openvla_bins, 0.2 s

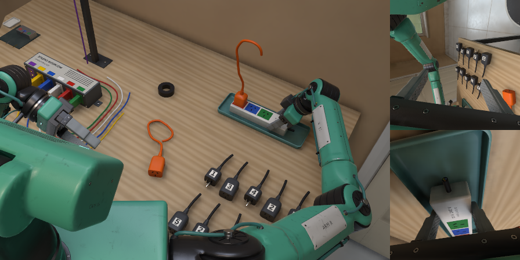R 260 -30 1292, -48 34 81, -53 62 -58, 54. L -226 36 856, 76 63 16, -38 23 90, 94. Camera 1731, 4 -65 -76

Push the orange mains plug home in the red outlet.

128 128 128 127 128 126 148 128 128 128 128 128 128 218
